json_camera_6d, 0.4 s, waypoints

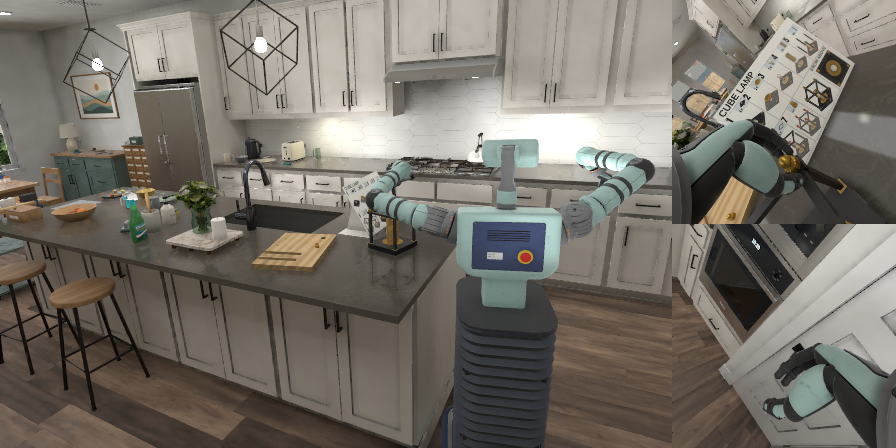R 1155 -116 1844, 6 95 31, 95 3 -30, 26, tips 13 19 105, 20 59 106, 6 58 105. L 268 -110 2159, 7 95 31, 61 20 -76, 24, tips 13 -21 104, 20 -57 105, 6 -58 105. Base. Camera 786, -6 -95 -31
{"right": {"position": [1.155, -0.116, 1.844], "rotation": [0.291, -0.319, 0.902, 0.955, 0.035, -0.296], "gripper": 0.026, "thumb": [0.013, 0.019, 0.105], "index": [0.020, 0.059, 0.106], "middle": [0.006, 0.058, 0.105]}, "left": {"position": [0.268, -0.110, 2.159], "rotation": [0.788, -0.243, 0.566, 0.612, 0.204, -0.764], "gripper": 0.024, "thumb": [0.013, -0.021, 0.104], "index": [0.020, -0.057, 0.105], "middle": [0.006, -0.058, 0.105]}, "base": [0.000, 0.000, 0.000]}

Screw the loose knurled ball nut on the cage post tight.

{"right": {"position": [1.156, -0.115, 1.845], "rotation": [0.291, -0.319, 0.902, 0.955, 0.035, -0.296], "gripper": 0.027, "thumb": [0.012, 0.019, 0.104], "index": [0.020, 0.059, 0.106], "middle": [0.006, 0.059, 0.105]}, "left": {"position": [0.269, -0.111, 2.160], "rotation": [0.209, -0.321, 0.924, 0.976, 0.008, -0.218], "gripper": 0.014, "thumb": [0.013, -0.026, 0.104], "index": [0.020, -0.053, 0.105], "middle": [0.006, -0.052, 0.105]}, "base": [0.000, 0.000, 0.000]}
